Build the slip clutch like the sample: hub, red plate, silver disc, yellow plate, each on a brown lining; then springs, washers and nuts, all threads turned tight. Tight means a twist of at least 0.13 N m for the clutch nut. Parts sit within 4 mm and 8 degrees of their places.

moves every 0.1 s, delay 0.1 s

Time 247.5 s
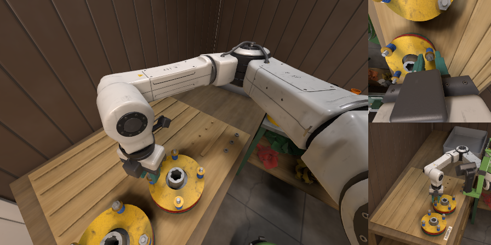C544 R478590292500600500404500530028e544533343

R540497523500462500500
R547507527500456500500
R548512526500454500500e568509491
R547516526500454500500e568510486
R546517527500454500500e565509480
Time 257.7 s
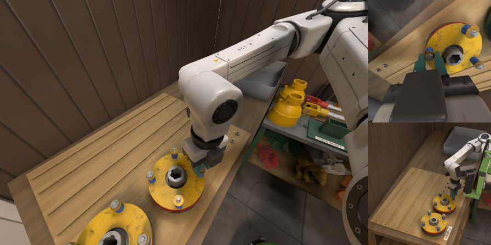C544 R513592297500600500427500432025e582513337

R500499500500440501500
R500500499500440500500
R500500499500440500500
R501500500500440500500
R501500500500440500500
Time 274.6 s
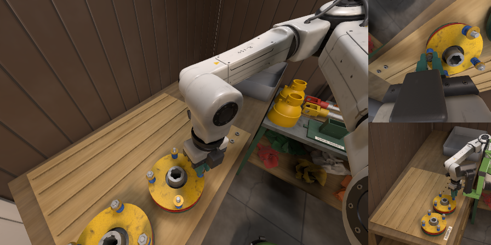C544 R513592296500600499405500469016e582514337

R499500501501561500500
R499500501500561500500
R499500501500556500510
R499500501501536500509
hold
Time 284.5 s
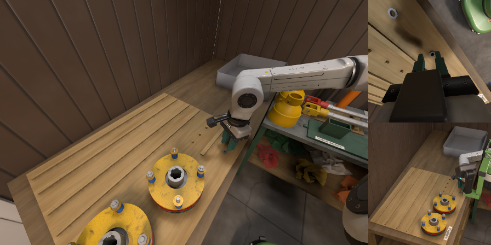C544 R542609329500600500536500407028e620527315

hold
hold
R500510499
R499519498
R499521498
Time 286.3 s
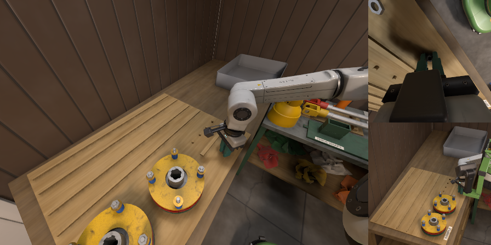C544 R541617327500600500537500407016e619533316

R489471497500472500500
R479466494500459500500e485475514
R471469491499450500500e475480520
R464472490499446500500e470484524
R462475490500446500500
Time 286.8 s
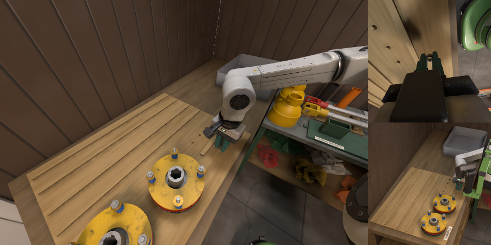C544 R531603324500600500586500449016e609521324

R461477489500446500500
R460478489500445500500
R459479489500445501500
R459481489500446501500
R459482488500446500500
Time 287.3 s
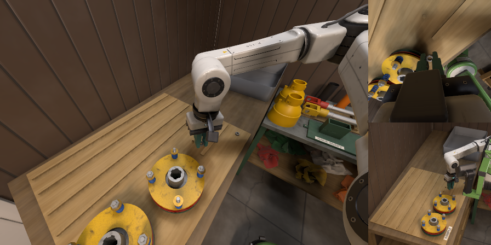C544 R511592319500600500590500544016e588517336

R459483488500446500500
R462487490500451500500
R468491491500459500500
R481496495500476500500
R493498498500491501500
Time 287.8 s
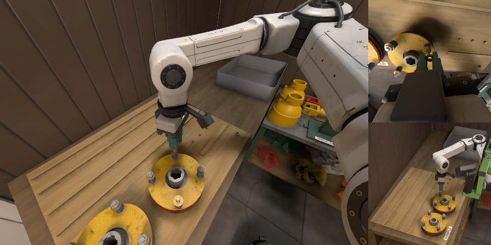C544 R492585314500600500527500596016e568516341

hold
R501500500
R501502500500500500500
R504508499500496500500
R507514498500493500500
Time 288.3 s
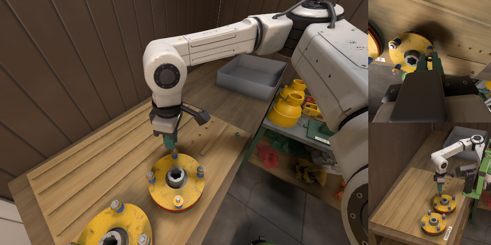C544 R492586313500600500521500598016e569517341

R506513498500495500500
R502509499
R500506500
R500505500
R500503500
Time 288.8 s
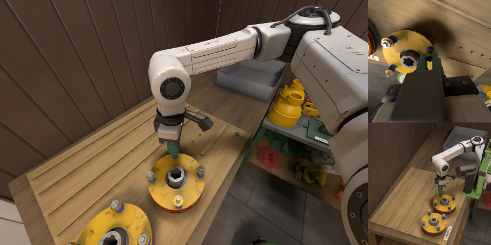C544 R493591313500600500517500599016e570520342

hold
hold
R500500500500524500500
R500500500500549500500
R500500500500561500500
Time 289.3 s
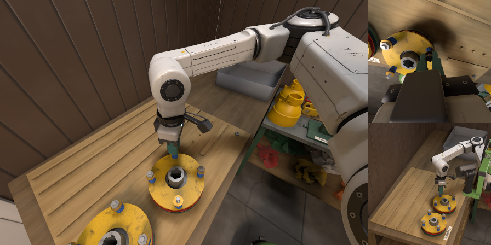C544 R493592313500600500539500592016e569519342

R500500500500562500500
R500500500500562500500
R500500500500562500500
R500500500500562500500
R500500500500562500500
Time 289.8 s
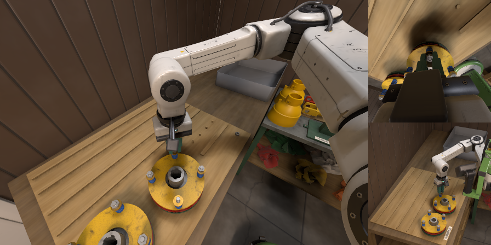C544 R493592313500600500600500505016e569517341

R500500500500562500500
R500500500500562500500
R500500500500562500500e500499500
R500500500500562500500
R500500500500562500500
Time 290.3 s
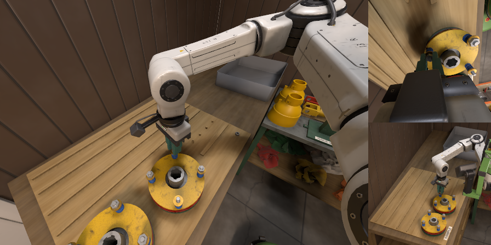C544 R493592313500600500548500412016e568515341

R500500500500562500500
R500500500500562500500
R500500500500562500500
R500500500500562500500
R500500500500562500500
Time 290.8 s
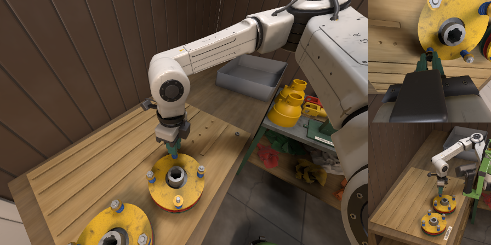C544 R493592313500600500441500419016e568511340

R500500500500562500500
R500500500500562500500
R500500500500562500500
R500500500500561500500
R500500500500561500500
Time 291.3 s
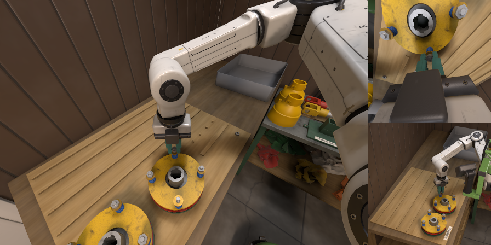C544 R493592313500600500404500528016e567506339

R500500500500558500510
R500500500500538500509
hold
hold
hold
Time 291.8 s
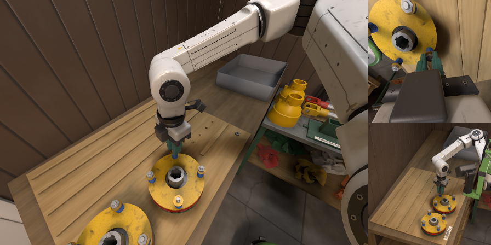C544 R493592313500600500434500575016e566503339

hold
hold
hold
hold
hold
R500500500500476500500
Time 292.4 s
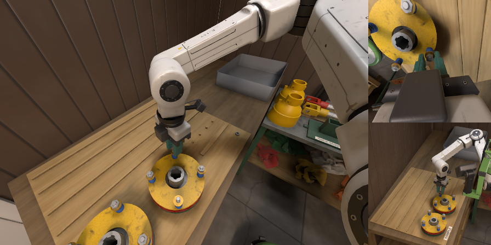C544 R493592313500600500433500575025e566504339

R500500500500452500500
R500500500500441500500
R500500500500440500500
R500499500500440500500
R500499500500440500500
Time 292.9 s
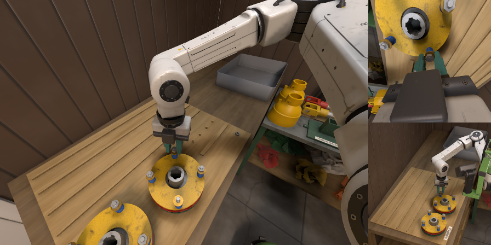C544 R493592313500600500401500486025e567508340

R500500500500440501500
R500500500500440501500
R500500499500440500500
R500500499501440500500
R500500500500440500500
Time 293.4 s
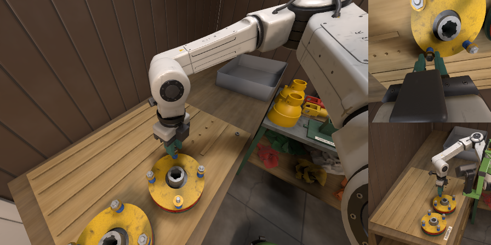C544 R493592313500600500457500410025e568512341

R500499500500440500500
R500499500500440500500
R501500500500440500500
R500500500500440500500
R500500500500440500500
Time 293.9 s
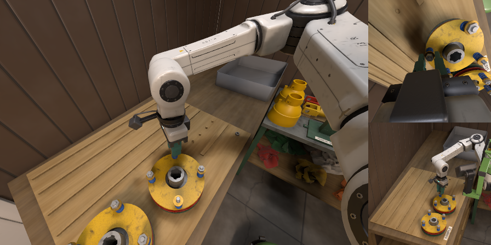C544 R493592313500600500568500427025e568515341

R500500500500440500500
R500500500500440500500
R500499500500440500500
R500499500500440500500
R500500500500440500500
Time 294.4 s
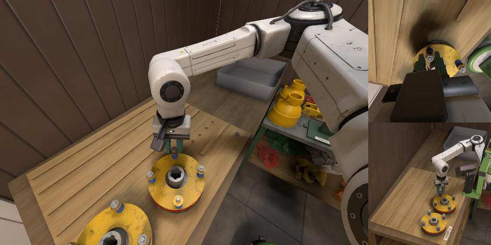C544 R493592313500600500599500516025e569517341

R500500499500440500500e501508501
R501500500500440500500
R501500500500443500475
R500500500500464500500
R499499500500486500500
